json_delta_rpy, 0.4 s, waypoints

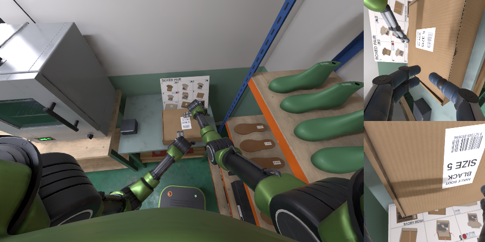R 689 -66 945, 31 19 -93, -17 98 14, 126, tips 0 -104 127, 12 95 134, -12 97 133. L 481 45 999, 81 14 -57, -56 -10 -82, 14, tips 0 16 146, 12 -15 146, -12 -15 147. Base. Camera 102 5 1816, 52 4 -85, 7 -100 0

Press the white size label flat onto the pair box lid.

{"right": {"position": {"x": 1.0, "y": -3.2, "z": -31.3}, "thumb": {"thumb_x": 0.0, "thumb_y": -0.5, "thumb_z": -0.3}, "index": {"index_x": 0.0, "index_y": 9.1, "index_z": -6.3}, "middle": {"middle_x": 0.0, "middle_y": 6.4, "middle_z": -5.3}}, "left": {"position": {"x": 0.1, "y": 0.0, "z": -0.1}, "thumb": {"thumb_x": 0.0, "thumb_y": -0.1, "thumb_z": 0.0}, "index": {"index_x": 0.0, "index_y": 0.5, "index_z": 0.2}, "middle": {"middle_x": 0.0, "middle_y": -0.1, "middle_z": 0.0}}, "base": {"forward": 0.1, "left": 0.0, "turn_left": 0.0}}
